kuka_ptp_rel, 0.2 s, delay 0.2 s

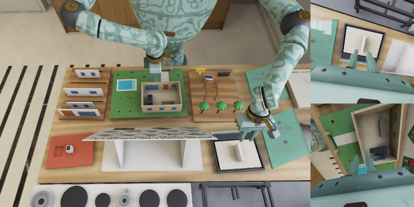R joints 86 19 -107 110 -130 89 -32, 356 -38 129, 0 -1 -100, 99 16 0, 20. L joints 77 43 -87 70 -131 77 19, 601 340 130, 26 5 -96, 18 -98 0, 26. Torso joints 408. Base. Camera 915 48 878, -49 -8 -87, -13 99 -2

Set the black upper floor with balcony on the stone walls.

R: PTP_REL {A1 2.31, A2 8.48, A3 -0.98, A4 3.00, A5 1.34, A6 -1.09, A7 -4.96}
L: PTP_REL {A1 -1.38, A2 -1.18, A3 0.19, A4 -2.21, A5 -0.34, A6 -2.34, A7 0.26}
